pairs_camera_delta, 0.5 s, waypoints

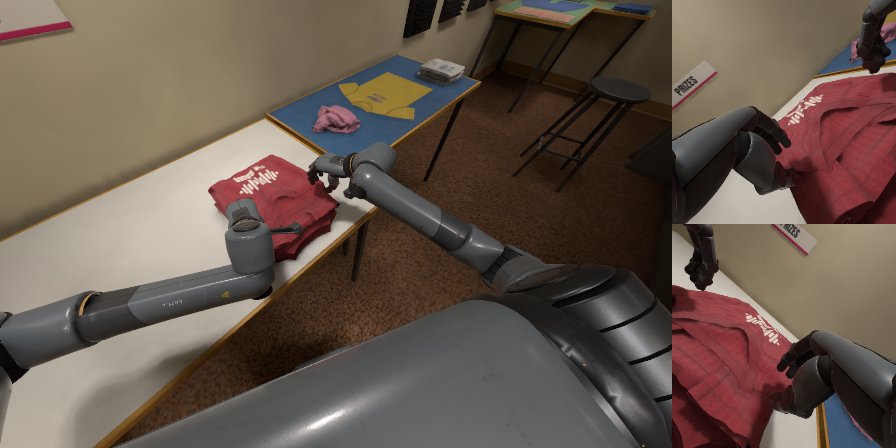R -46 -121 682, -27 39 88, -77 -64 5, 32, tips 16 22 124, 26 71 125, 6 71 125, -15 71 121. L -214 -2 590, -17 30 94, 48 86 -19, 32, tips 16 -23 123, 26 -71 125, 6 -71 125, -15 -71 121. Base. Head -20 55. Camera 609, 0 -57 -82

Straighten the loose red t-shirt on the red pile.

R: position x=-4 y=+14 z=+35 rotation rx=+0.3 ry=-1.4 rz=-0.5 grip=+1 thumb thumb_x=+0 thumb_y=+0 thumb_z=+0 index index_x=+0 index_y=+0 index_z=+0 middle middle_x=+0 middle_y=+0 middle_z=+0 ring ring_x=+0 ring_y=+0 ring_z=+0 | L: position x=-12 y=+14 z=+30 rotation rx=+1.0 ry=+2.2 rz=+4.3 grip=-1 thumb thumb_x=+0 thumb_y=+0 thumb_z=+0 index index_x=+0 index_y=+0 index_z=+0 middle middle_x=+0 middle_y=+0 middle_z=+0 ring ring_x=+0 ring_y=+0 ring_z=+0
